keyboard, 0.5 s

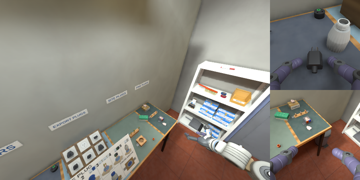R 373 555 337, -8 64 76, 99 0 11, 64, tips 0 -41 146, 0 40 146. L -510 785 55, -29 61 73, 93 0 37, 46, tips 0 31 146, 0 -31 147. Base. Camera 805, 0 54 84, 100 0 0

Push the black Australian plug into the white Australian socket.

L> a1 f3 w1 e1 x13 thumb 0 -7 0 index 0 7 0
